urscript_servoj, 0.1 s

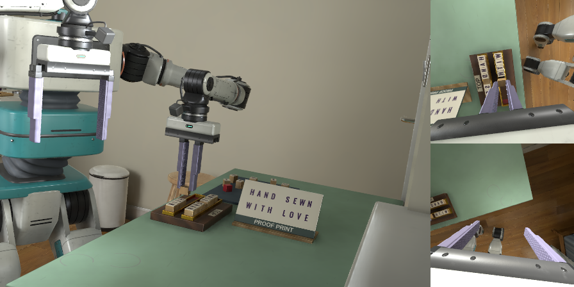R joints 110 37 -91 105 -71 96 -111, 417 -141 227, 0 0 -100, 0 -100 0, 128. L joints 69 56 -70 126 -98 99 2, 361 222 77, 0 0 -100, -90 -43 0, 21. Torso joints 301. Base. Camera 1331 -632 418, -71 68 -17, 68 73 11
servoj([1.9278, 0.6452, -1.5909, 1.8350, -1.2424, 1.6833, -1.9356]) # right
rq_move(0) # right
servoj([1.1988, 0.9789, -1.2188, 2.1972, -1.7117, 1.7208, 0.0403]) # left
rq_move(214) # left
set_torso([0.301])
set_base([0.000, 0.000, 0.0000])

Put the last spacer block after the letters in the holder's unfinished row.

servoj([1.1881, 0.9793, -1.2163, 2.1977, -1.7203, 1.7173, 0.0366]) # left
rq_move(255) # left
set_base([0.000, 0.000, -0.0003])
